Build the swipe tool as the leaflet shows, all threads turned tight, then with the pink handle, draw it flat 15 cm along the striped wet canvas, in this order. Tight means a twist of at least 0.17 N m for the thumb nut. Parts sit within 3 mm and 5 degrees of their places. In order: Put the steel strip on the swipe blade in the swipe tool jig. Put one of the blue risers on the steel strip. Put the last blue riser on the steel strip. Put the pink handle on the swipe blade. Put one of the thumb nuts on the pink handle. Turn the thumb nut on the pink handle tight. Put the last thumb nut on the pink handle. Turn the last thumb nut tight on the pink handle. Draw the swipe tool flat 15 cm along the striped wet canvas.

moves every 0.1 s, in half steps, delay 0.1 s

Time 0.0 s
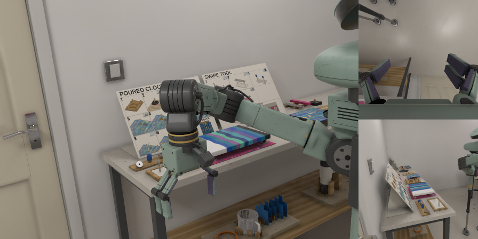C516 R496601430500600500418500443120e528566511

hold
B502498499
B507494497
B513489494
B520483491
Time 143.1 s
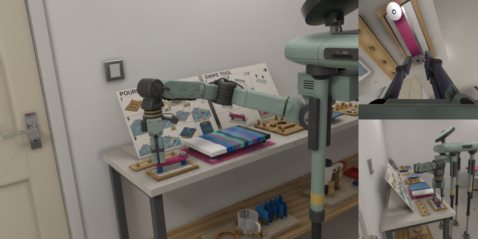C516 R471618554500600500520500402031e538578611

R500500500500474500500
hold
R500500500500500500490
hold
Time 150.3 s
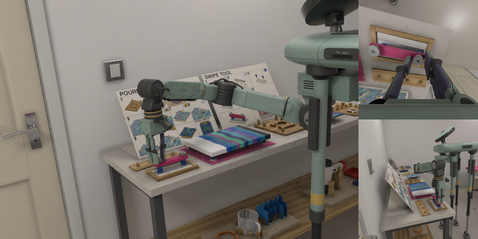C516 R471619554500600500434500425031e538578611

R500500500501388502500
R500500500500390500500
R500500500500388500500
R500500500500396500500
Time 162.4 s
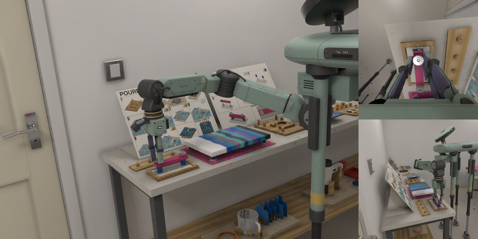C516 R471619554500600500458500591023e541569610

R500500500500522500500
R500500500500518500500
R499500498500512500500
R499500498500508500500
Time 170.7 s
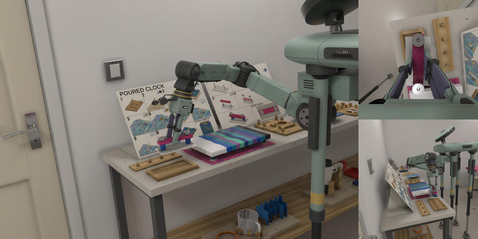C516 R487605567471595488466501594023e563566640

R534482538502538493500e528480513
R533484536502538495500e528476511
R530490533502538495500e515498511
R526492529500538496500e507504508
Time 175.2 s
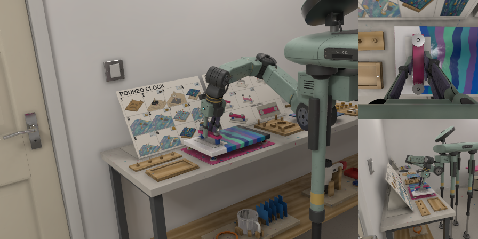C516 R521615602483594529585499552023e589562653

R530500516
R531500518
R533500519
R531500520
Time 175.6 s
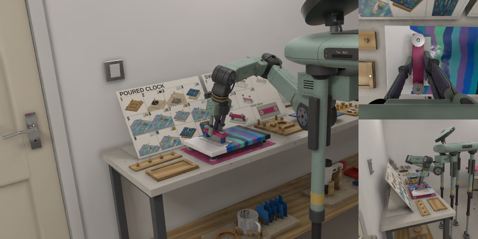C516 R527615605483594529585499552023e596562656

R531500518
R531500518
R533500519
R533500519
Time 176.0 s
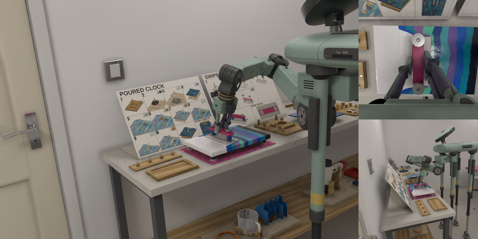C516 R534615609483594529585499552023e604564659

R531500518
R531500518
R531500520
R533500519
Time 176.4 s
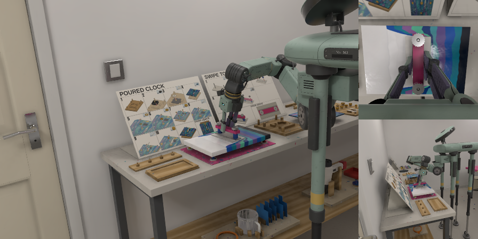C516 R540615613483594529585499552023e613566661

R532500517
R531500518
R531500518
R528500517
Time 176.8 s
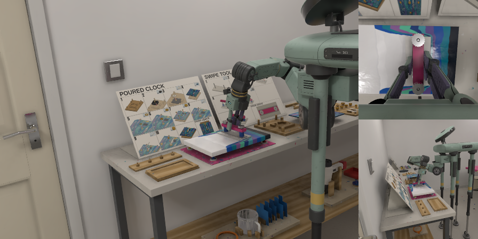C516 R547615617483594529585499552023e622569662

R523500515
R517500511
R511500506
R508500505
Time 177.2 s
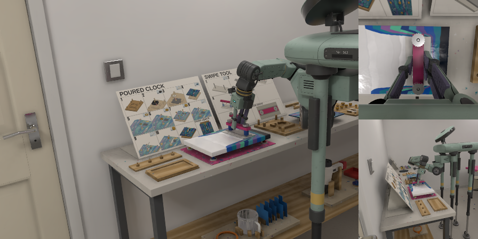C516 R552615620483594529585499552023e629571662

hold
hold
hold
R500494500e505488496
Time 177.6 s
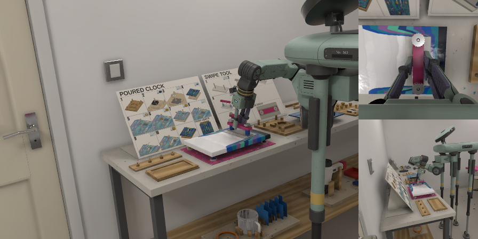C516 R553615621483594529585499552023e631572662

R499488498e509476490
R497480497500498500500e510470487
R493474494500494500500e507474491
R485468489498488501500e493480494
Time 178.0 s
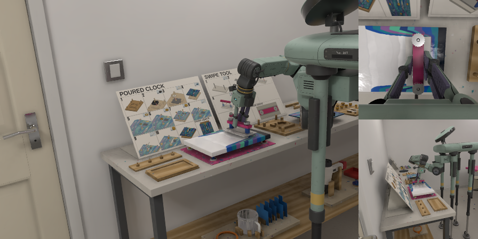C516 R553612621483594529585499553023e632568661

R478466483498482501500
R472468477498476501500
R463470471498470501500
R457476465499464503500
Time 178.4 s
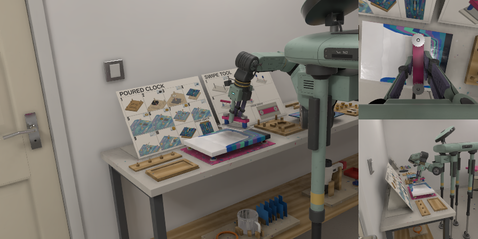C516 R548605616479595524576500565023e629565660

R453480462499462503500
R447484456499462503500
R440488450499462503500e430506501
R434490446499460503500
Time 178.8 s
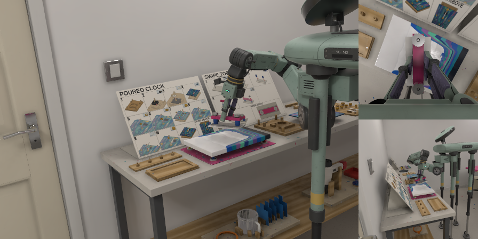C516 R537602608472594517555502584023e617565661

R428492442501460502500e407514493
R424494437501462502500e402512484
R421496434501462502500e405506477
R419498430503460501500e407502470
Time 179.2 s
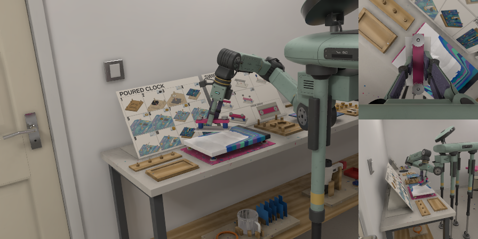C516 R521600595468594508528502596023e598567659

R420498432503460501500
R424500435501462502500
R427504438501462504500
R433510442501462502500
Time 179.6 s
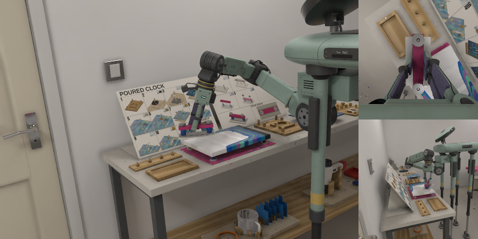C516 R504601581467594500499500600023e579567651

R436514445501462502500
R439518448498462501500
R444522451498462501500
R452530459500466500500e454536475
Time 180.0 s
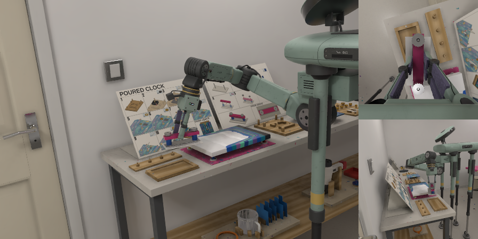C516 R490604569468594490471500596023e565571644

R458540465501470502500
R468546472498478501500
R479546480498484501500
R487544488500490500500
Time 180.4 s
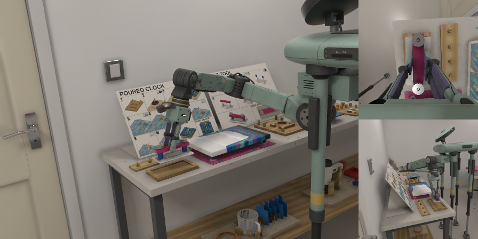C516 R482613561471594484452500588023e556578639

R494538496500496500500
R497524499
R501514502
hold
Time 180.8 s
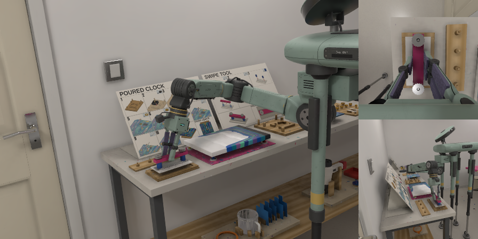C516 R481620560471594483449500586023e555583638

hold
hold
R500498500501498502500
hold
R502500499500500500500
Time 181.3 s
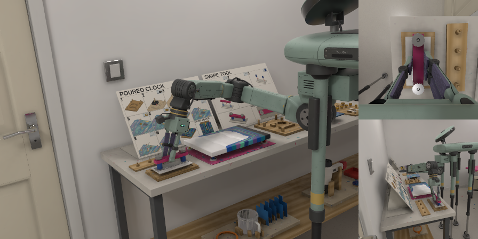C516 R481621560471594483449500586023e555583639

hold
R500498500
hold
hold
hold
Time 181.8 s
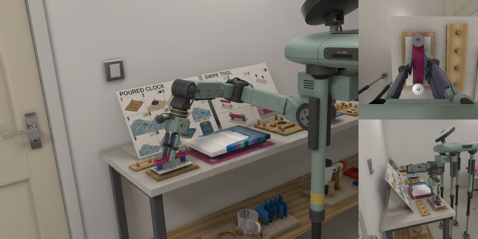C516 R481621560471594483449500586023e555583639

R500500500
R502504499
R502506499
R500508500
R498508501
R500508500
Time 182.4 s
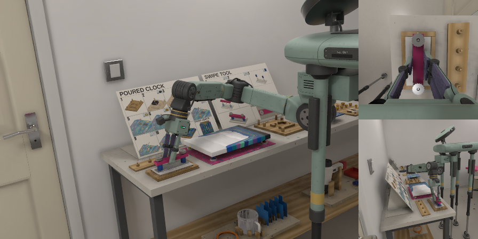C516 R481623560471594483449500586023e555584639

R500506500
R500506500
hold
R500498500
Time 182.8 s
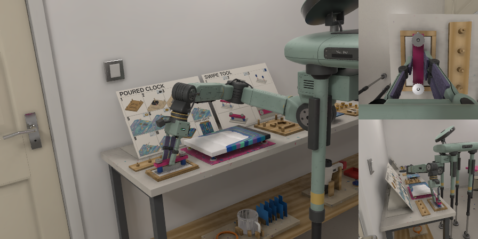C516 R481624560471594483449499586023e555584639

hold
hold
hold
hold
hold
R500500500500500500517
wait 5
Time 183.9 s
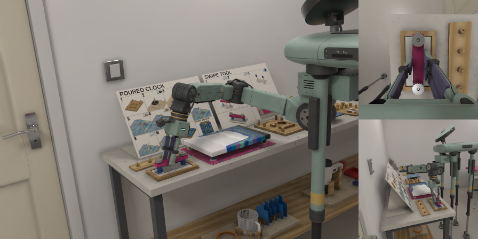C516 R481624560471594483449499586023e555584639

hold
hold
hold
hold
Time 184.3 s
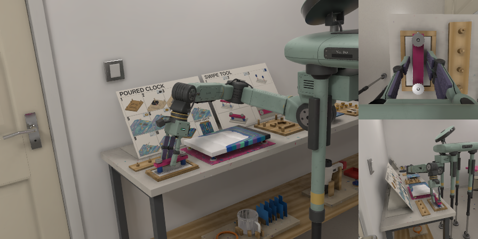C516 R481624560471594483449500586040e555584639

R500492500
R502482499
R503464497
R504448494500500500540
R509432484
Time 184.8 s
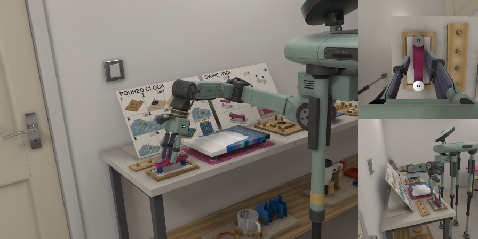C516 R481620560471594483449499586040e555582638

R516422475
R522416462
R527418453
R527426453
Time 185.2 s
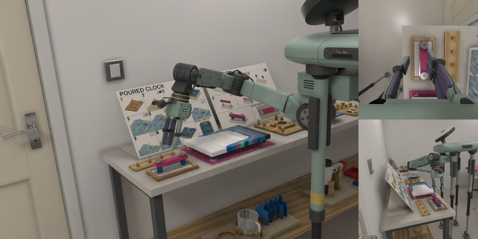C516 R484604555471594483449499586044e554573634

R525438458
R517458472
R511474483
R505488492
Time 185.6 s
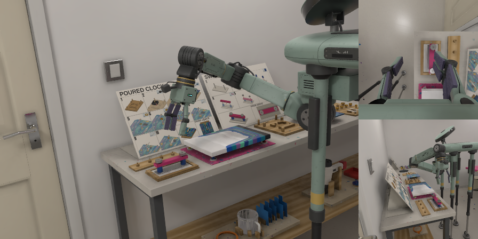C516 R489591546471594483449499586077e553565628

hold
R500500500
hold
hold
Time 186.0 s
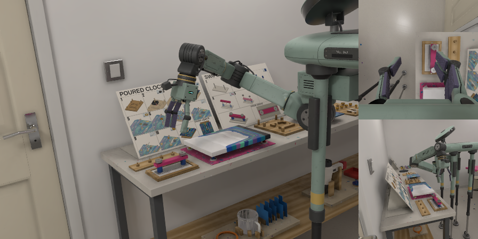C516 R490589545471594483449499586080e553563627

hold
hold
hold
hold
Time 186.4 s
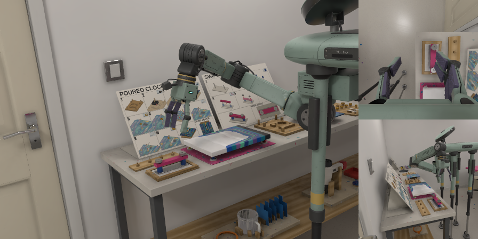C516 R490589545471594483449500586080e553564627

hold
hold
hold
hold
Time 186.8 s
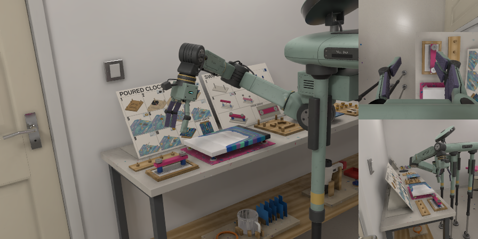C516 R490589545471594483449500586080e553564627

done
